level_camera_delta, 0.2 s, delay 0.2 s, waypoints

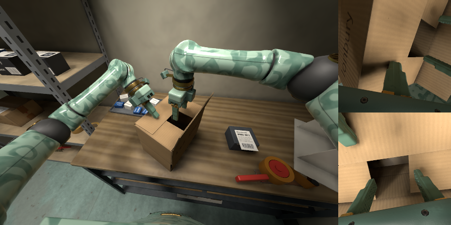R 45 325 332, 1 100 1, 51 -1 86, 70. L -57 344 328, 58 74 -34, 63 -67 -39, 0. Base. Head 3 45. Camera 577, 0 71 71, 100 0 0

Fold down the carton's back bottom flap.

R525404506499423500485 L501504500502499501500 B500500500
